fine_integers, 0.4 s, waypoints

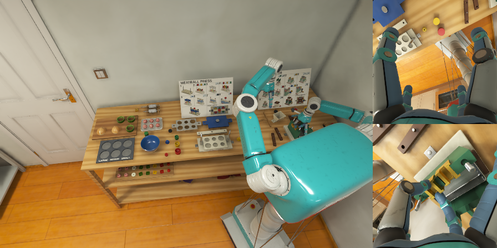R 368 -379 104, -1 12 -99, -29 -95 -11, 12, tips 0 -16 124, 96 0 108, 0 10 121, -93 0 112. L 467 -57 418, 0 0 -100, 0 -100 0, 126, tips 0 73 123, 73 0 123, 0 -73 123, -73 0 123. Base. Camera -169 652 1211, 61 -22 -76, -39 -92 -4
36844,-37918,10429,-29927,4365,385,1241,0,-1631,12401,9585,0,10806,0,950,12131,-9255,0,11181,46741,-5651,41782,-31377,44,-15,12610,0,7270,12313,7280,0,12308,0,-7277,12310,-7280,0,12308,0,0,0

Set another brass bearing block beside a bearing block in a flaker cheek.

36773,-37833,9576,-29968,4323,-216,0,0,-675,11956,9757,0,10685,0,-450,11283,-9234,0,11242,46812,-5745,41779,-31409,-19,32,12610,0,7274,12311,7281,0,12307,0,-7281,12308,-7281,0,12308,19,0,-1
